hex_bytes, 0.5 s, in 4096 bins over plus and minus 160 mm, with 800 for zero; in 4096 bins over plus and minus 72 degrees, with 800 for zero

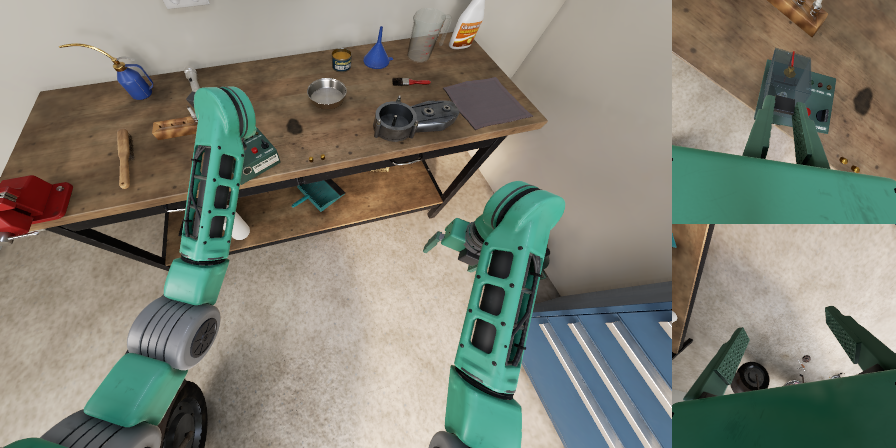R 287 549 162, 0 100 0, 90 0 -44, 104. L -286 459 456, -39 77 50, 79 0 62, 24. Camera 1498, 0 91 42, 100 0 0

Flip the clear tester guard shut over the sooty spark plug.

8007FF8008008008000006687FC85780380C802CF7
